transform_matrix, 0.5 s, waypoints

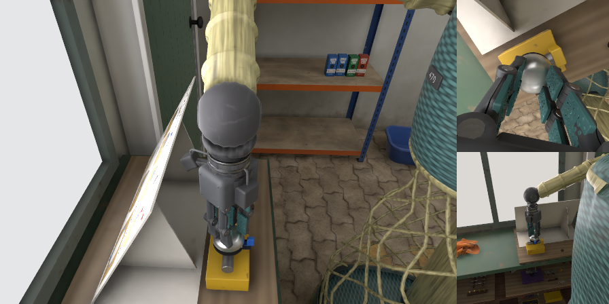R 549 268 138, 1 0 -100, -57 -82 0, 30. Camera 482 617 580, 15 -78 -61, -98 -19 0
matrix: 0.820 -0.573 0.008 0.549 -0.573 -0.820 -0.003 0.268 0.008 -0.002 -1.000 0.138; gripper: 0.030

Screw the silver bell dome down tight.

matrix: 0.816 -0.578 0.002 0.549 -0.578 -0.816 -0.008 0.268 0.007 0.006 -1.000 0.137
